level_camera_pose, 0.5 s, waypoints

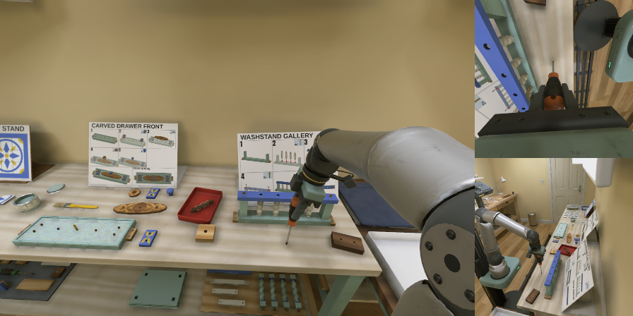R 169 422 402, -22 97 2, -10 -1 -99, 31. Camera 583, 0 52 86, 100 0 0
R542605350478597502490499401031

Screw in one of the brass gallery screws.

R542606350500600500490500401027
